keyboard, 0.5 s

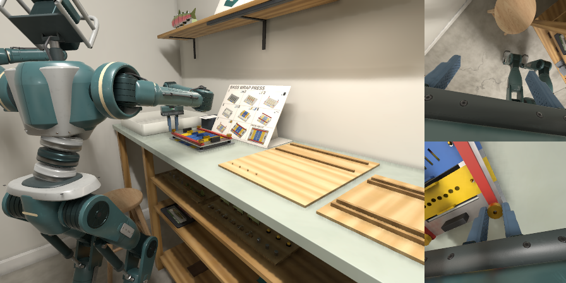R -213 269 1205, 0 100 -1, -92 -1 -40, 24. L -761 92 1246, 0 100 0, 96 0 -29, 110. Base. Camera 327, -1 28 96, 100 3 0

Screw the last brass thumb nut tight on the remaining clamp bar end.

R> f4 x10
